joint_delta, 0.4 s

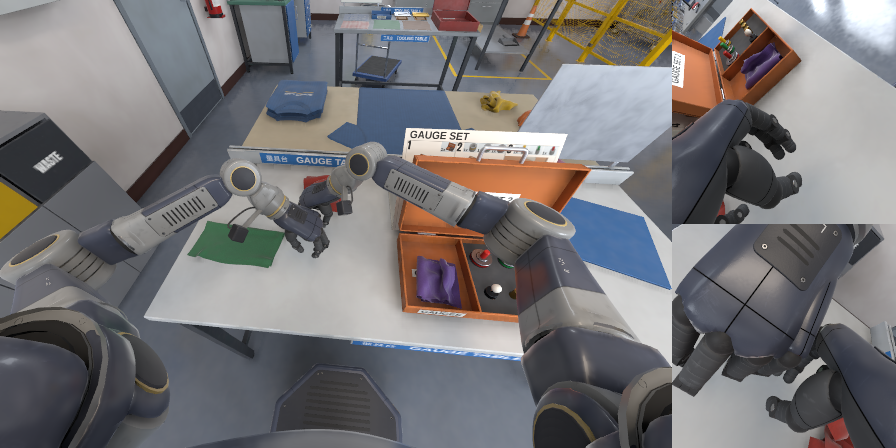R joints 11 75 -81 72 91 -60 -30, 496 95 106, -1 0 -100, 9 100 0, 22, tips 15 29 125, 24 65 125, 6 66 125, -10 40 66, -22 39 59. L joints 52 71 -87 100 100 -72 -52, 408 104 107, 1 0 -100, 10 100 0, 21, tips 15 -29 124, 23 -65 126, 6 -65 125, -10 -40 66, -21 -39 60. Torso joints 553. Base. Head 5 52. Camera 109 8 607, 61 5 -79, 9 -100 0

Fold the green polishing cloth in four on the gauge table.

R346496506346494546490499t500500500i500500500m500500500r500500500l500501500 L601482484441528447348501t500501501i500500500m500500500r500500500l500500500 B500500500
